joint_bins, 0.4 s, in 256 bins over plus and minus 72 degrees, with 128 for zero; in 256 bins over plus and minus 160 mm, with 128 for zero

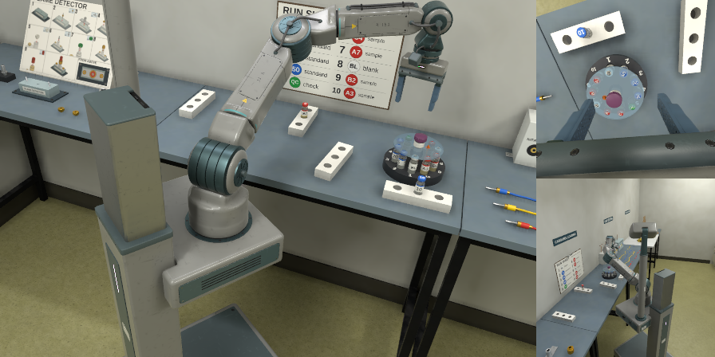R joints -32 56 -87 71 57 98 115, 632 -64 1088, 0 0 -100, -42 91 0, 80. Torso joints 485. Base. Camera -390 -806 1651, 49 66 -57, 82 -56 5

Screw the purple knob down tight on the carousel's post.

done
